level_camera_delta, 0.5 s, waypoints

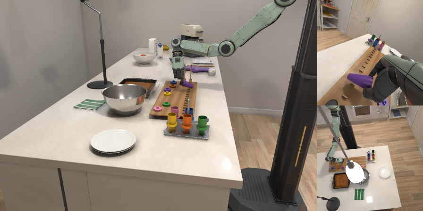R 157 483 1602, 12 99 -4, -13 -2 -99, 20, tips 19 29 148, 20 83 150, 8 54 76, -13 51 67. Base. Camera 588, 0 38 92, 100 0 0

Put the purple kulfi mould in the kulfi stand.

R500482312486473558484t501511498i502489498m500500500r500499500 B500500500
